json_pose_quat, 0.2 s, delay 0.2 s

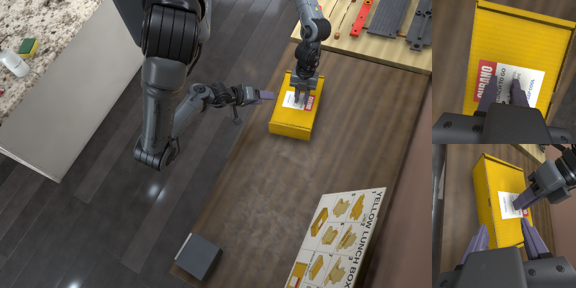R 210 -10 950, 73 30 -62, 68 -21 70, 56. L 348 11 895, -7 -25 -97, -96 29 0, 24. Base. Camera 230 -734 2015, -17 45 -88, 98 3 -17
{"right": {"position": [0.210, -0.010, 0.950], "rotation": [0.155, 0.661, 0.610, 0.410], "gripper": 0.056}, "left": {"position": [0.348, 0.011, 0.895], "rotation": [0.104, 0.589, -0.797, 0.079], "gripper": 0.024}, "base": [0.000, 0.000, 0.000]}

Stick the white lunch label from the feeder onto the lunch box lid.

{"right": {"position": [0.166, -0.070, 0.978], "rotation": [0.156, 0.660, 0.609, 0.412]}, "left": {"position": [0.338, 0.017, 0.896], "rotation": [0.106, 0.589, -0.797, 0.080], "gripper": 0.080}}
